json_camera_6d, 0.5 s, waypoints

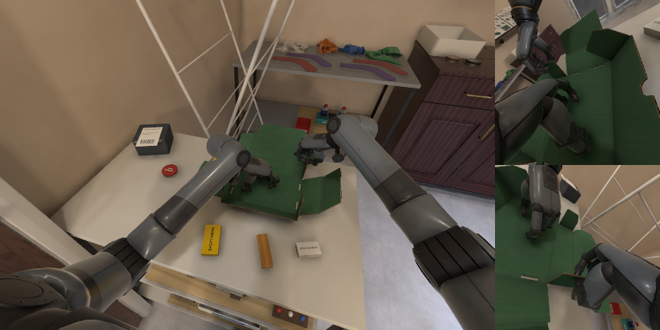R 205 -11 768, 1 64 77, -77 -49 41, 0, tips 17 37 107, 24 52 109, 6 44 70, -13 40 62. L 40 78 743, 2 71 70, -95 23 -21, 34, tips 17 -12 111, 27 -81 113, 6 -44 75, -13 -40 67. Base. Head 17 45. Camera 1384, 0 -71 -70
{"right": {"position": [0.205, -0.011, 0.768], "rotation": [-0.634, 0.597, -0.491, -0.773, -0.485, 0.408], "gripper": 0.000, "thumb": [0.017, 0.037, 0.107], "index": [0.024, 0.052, 0.109], "middle": [0.006, 0.044, 0.070], "ring": [-0.013, 0.040, 0.062]}, "left": {"position": [0.040, 0.078, 0.743], "rotation": [0.309, 0.666, -0.678, -0.951, 0.229, -0.209], "gripper": 0.034, "thumb": [0.017, -0.012, 0.111], "index": [0.027, -0.081, 0.113], "middle": [0.006, -0.044, 0.075], "ring": [-0.013, -0.040, 0.067]}, "base": [0.000, 0.000, 0.000], "head": [0.299, 0.782]}

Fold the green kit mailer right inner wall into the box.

{"right": {"position": [0.194, 0.006, 0.729], "rotation": [-0.626, 0.701, -0.341, -0.770, -0.485, 0.415], "gripper": 0.000, "thumb": [0.020, 0.053, 0.098], "index": [0.023, 0.036, 0.097], "middle": [0.006, 0.044, 0.064], "ring": [-0.013, 0.041, 0.057]}, "left": {"position": [0.039, 0.089, 0.753], "rotation": [0.312, 0.668, -0.676, -0.950, 0.225, -0.215], "gripper": 0.034, "thumb": [0.016, -0.013, 0.112], "index": [0.027, -0.080, 0.114], "middle": [0.006, -0.044, 0.074], "ring": [-0.013, -0.040, 0.066]}, "base": [0.000, 0.000, 0.000], "head": [0.299, 0.782]}
